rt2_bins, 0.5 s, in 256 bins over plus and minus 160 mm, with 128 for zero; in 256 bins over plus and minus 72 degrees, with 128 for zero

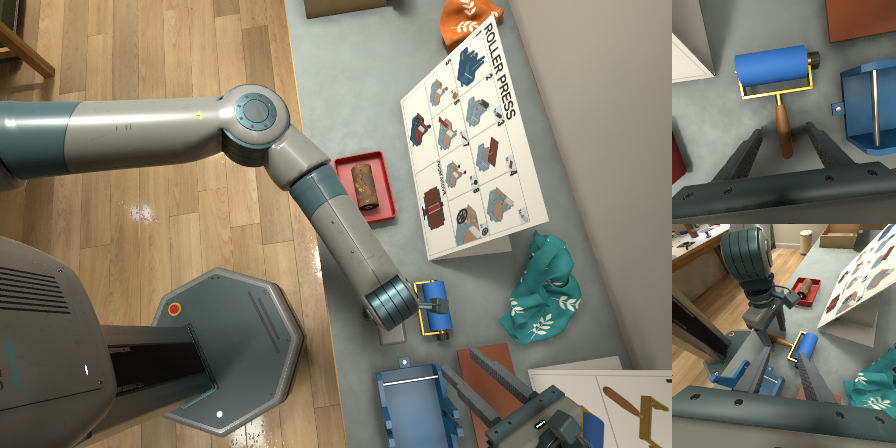R 589 -333 184, -13 70 -71, 98 -3 -21, 50. L 535 -194 25, 3 -4 -100, -38 -92 2, 82. Base. Camera 458 -199 890, 9 26 -96, 87 -49 -5

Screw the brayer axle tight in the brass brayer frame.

0 128 128 128 128 128 128 155 128 128 202 128 129 128 56 128 128 128
